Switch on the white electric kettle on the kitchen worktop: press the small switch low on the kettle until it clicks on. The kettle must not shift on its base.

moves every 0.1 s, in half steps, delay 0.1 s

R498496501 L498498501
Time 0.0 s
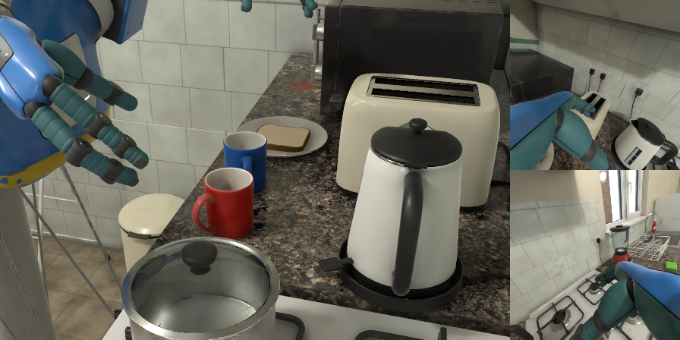C529 R471553365575564519520505402096t515488623i521606624m504606625e369568349 L509554481531559425412487454096t515512623i521394624m504394625e458510585

Rt507504501i500503499m500501500
Rt537527501i501509496m500509499
R498498504t558557487i503525486m500522495
Rt551582467i505531479m500539482 L498498504
Rt512589453i505530475m500536479
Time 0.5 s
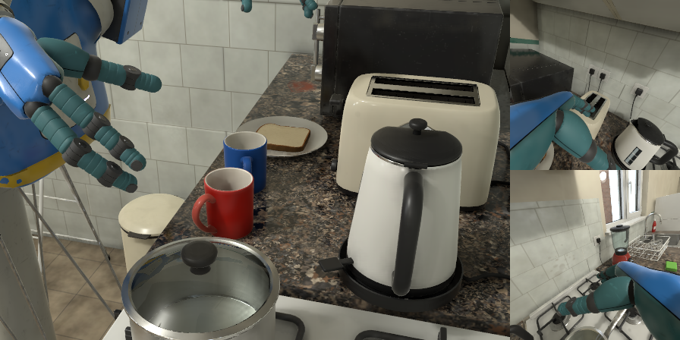C529 R471553365575564519520505402083t563523620i523621617m504622623e369568349 L509554481531559426412487454096t515512623i521394624m504394625e458509585

Rt486563463i503516485
Rt479533481i501504496m500508493
Rt488510495i499498502m500499500
Rt494495505i493473521m500478514
Rt491479512i490441528m500425517
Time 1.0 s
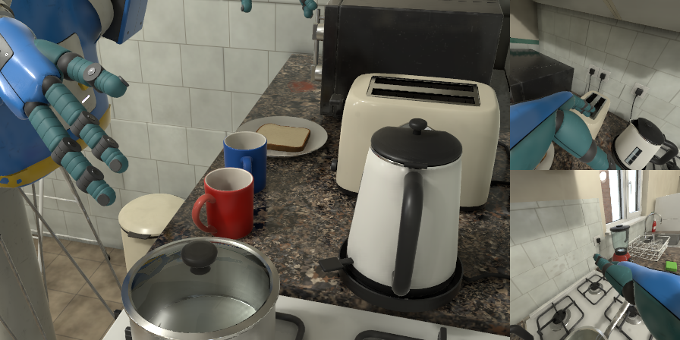C529 R471553365575564519520505402029t560600576i526639602m504650606e369568349 L509554481531559426412487454096t515512623i521394624m504394625e458510585

Rt482465511i492420521m502400482
Rt471456501i497436507m502420456
Rt471462494m503464455
Rt481475495i501487497m501493478
Rt491491496i500496499m500499493
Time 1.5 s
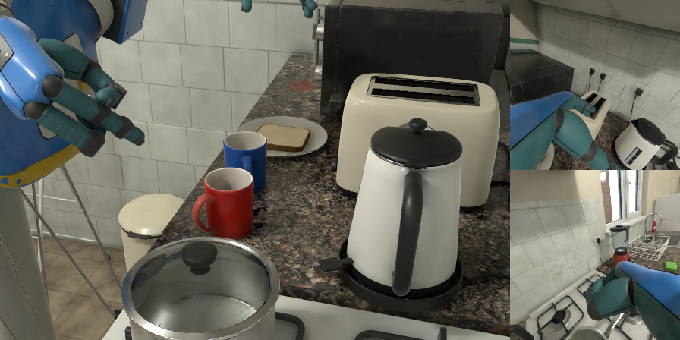C529 R471553365575564519520505402000t529551585i517554626m506544578e369568349 L509554481531559426412487454096t515512623i521394624m504394625e458510585

Rt497498497i500496499
Rt499499498i500498499m500500499e506508499
Rt499499499i500497499e515516498
Rt498499498e524526497
R502498503498500501500e526520496
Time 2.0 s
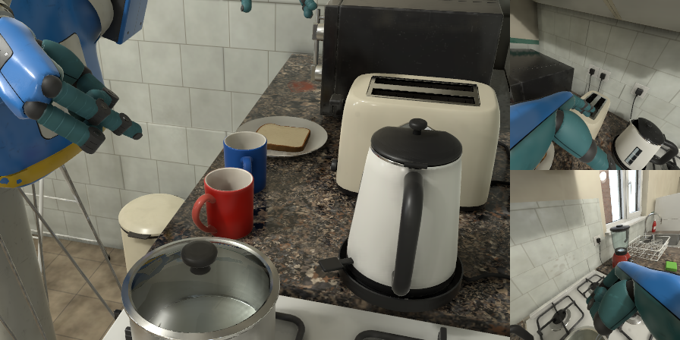C529 R471553365575564519520505402000t523545581i517548625m506543574e370569349 L509554481531559426412487454096t515512623i521394624m504394625e458510585

R519500512495496503500e520486495
R540504523488492507500e515448491
R555510537484490512500e530420488
R564514547481488514500e537398491
R558518549482488513500e543408497
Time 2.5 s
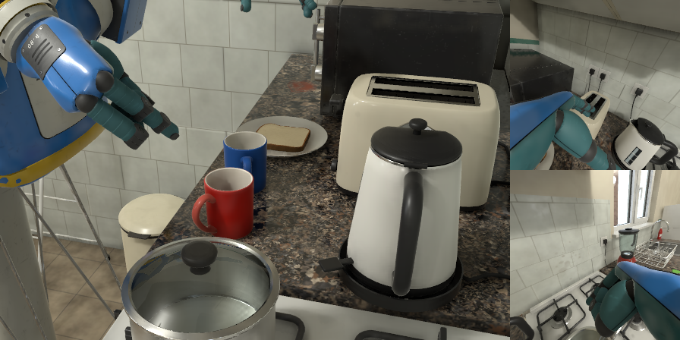C529 R480555371569570517526498403000t521544580i517548624m506543574e377562347 L509554481531559426412487453096t515512623i521394624m504394625e458509585

R546518545483490510500e563458496
R540518543485490509500e590510494
R545524550484488512500e610532496
R552536566480486517500e632538506
R556546580474482518500e636524520
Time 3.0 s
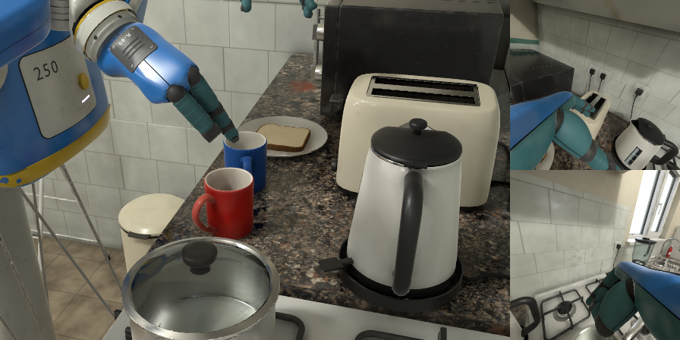C529 R493562383558581511536487408000t521544580i517548624m506543574e397554345 L509554481531559426412487453096t515512623i521394624m504394625e458509585

R553552587472482519500e622504526
R544558588472482519500e608484535
R538564585474482518500e598478541
R535570580474482518500e592472547
R534576571475484520500e585466551
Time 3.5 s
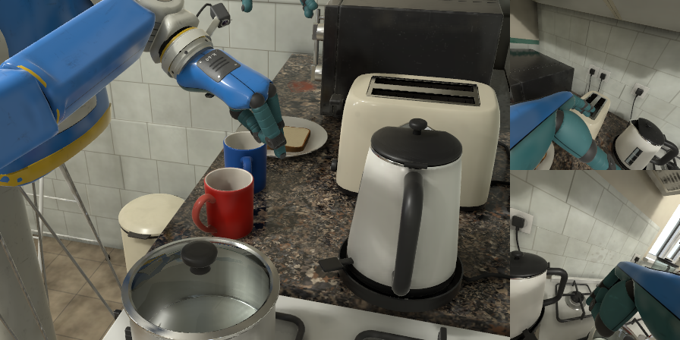C529 R507579404542591498554473420000t521544580i517548624m506543574e429554353 L510554481531559426412487453096t515512623i521394624m504394625e458509585

R532584560475484520500e577468554
R533592550473482521500e573466561
R530590538475484517500e561472554
R525580518484488512500e542494542
R521566504491492508500
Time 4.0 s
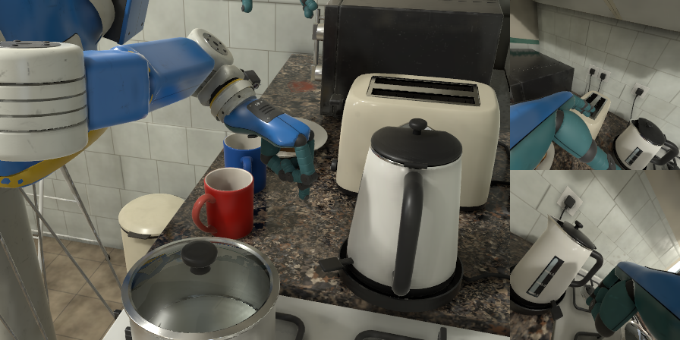C529 R516602417527594481570467436000t521544580i517548624m506543574e449546367 L510554481531559425412487453096t515512623i521394624m504394625e458510585

R515550493 L496496498
R509530492
R501514495
hold
hold
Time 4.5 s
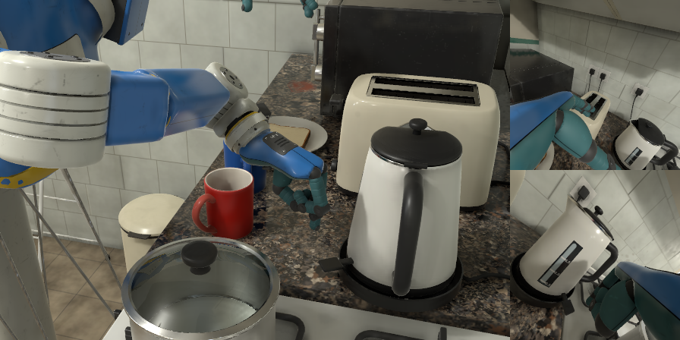C529 R519612416525595479572467439000t521544580i517548624m506543574e453549370 L510554481531559425412487454096t515512623i521394624m504394625e458510585

hold
hold
hold
R496494498
hold
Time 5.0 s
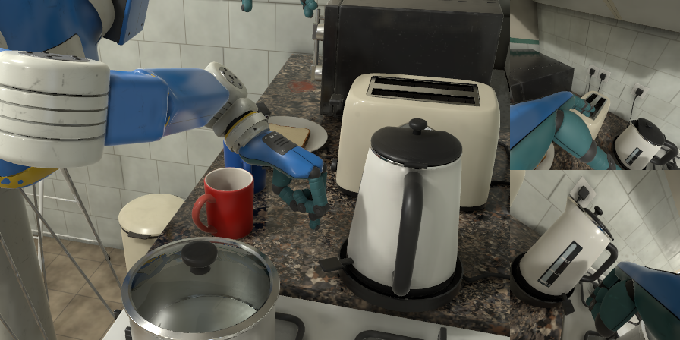C529 R519612416525595479572468439000t521544580i517548624m506543574e453549370 L510554481531559425412487454096t515512623i521394624m504394625e458510586

hold
hold
R504504500
R512512497
R519522493
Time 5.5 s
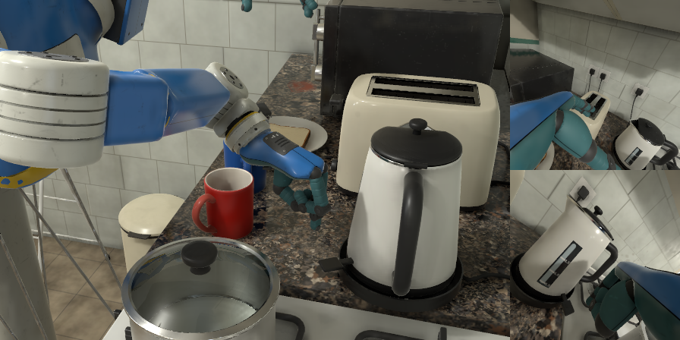C529 R519612416525595479572467439000t521544580i517548624m506543574e453549370 L509553481531559425412487454096t515512623i521394624m504394625e458510586

R521530492
R519540493
R514546496
R505536497
R499528498
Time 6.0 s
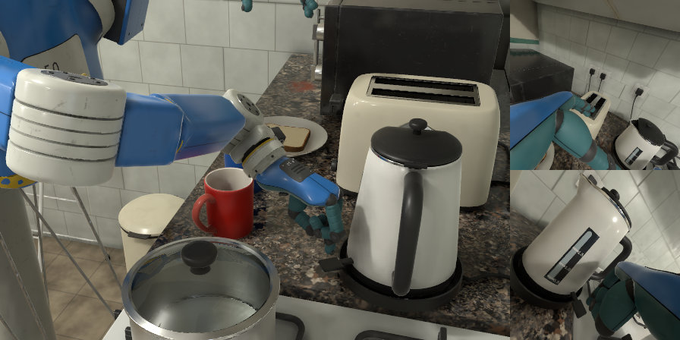C529 R525623414524595479572468439000t521544580i517548624m506543574e455555372 L510554481531559425412487453096t515512623i521394624m504394625e458510585

R497518499
R497514499
R497510499
R497510499
hold
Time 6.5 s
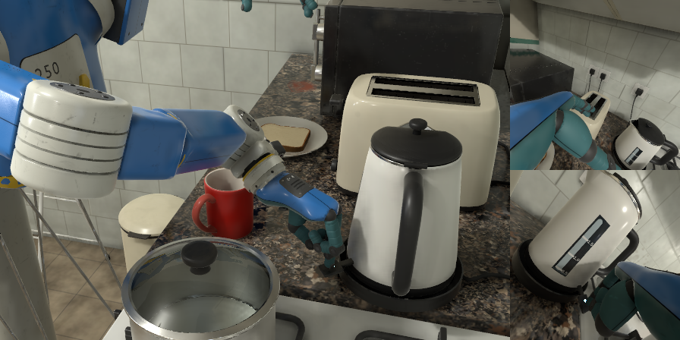C529 R524628414525595479572468439000t521544580i517548624m506543574e456558373 L509554481531559425412487454096t515512623i521394624m504394625e458510585

hold
hold
R497480502
R493462504
R488442507501500502500
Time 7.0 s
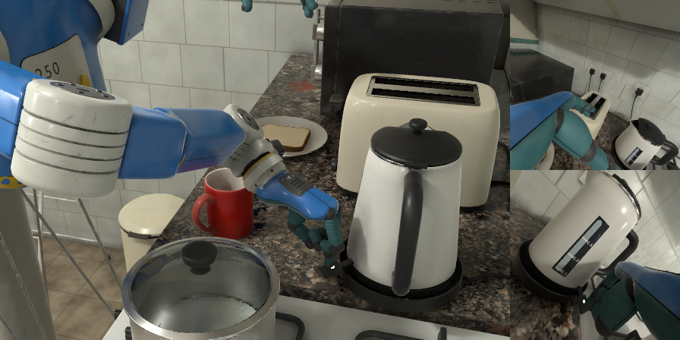C529 R524626415525595479572467439000t521544580i517548624m506543574e456558373 L510554481531559425412487454096t515512623i521394624m504394625e458510586

R481430514
R471420522501500502500
R461420528
R455426534501500502500
R453432538e504446514
